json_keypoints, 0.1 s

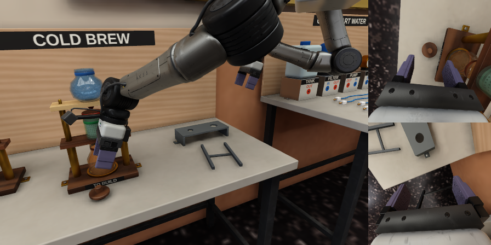R 253 -77 215, 26 22 -94, 62 -79 -1, 94. L 487 541 116, 24 30 -92, 78 -62 0, 64. Camera 68 888 386, 43 -84 -34, -90 -44 -3
{"right": {"points": [221.4, -103.6, 327.7, 217.8, -32.4, 215.6, 288.1, -122.1, 214.3]}, "left": {"points": [458.2, 505.2, 227.2, 519.2, 515.1, 116.2, 454.0, 567.3, 116.4]}}

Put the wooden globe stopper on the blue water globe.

{"right": {"points": [221.4, -103.7, 327.7, 217.9, -32.4, 215.7, 288.1, -122.3, 214.3]}, "left": {"points": [464.2, 512.2, 194.0, 525.7, 522.4, 83.2, 460.4, 574.7, 83.4]}}
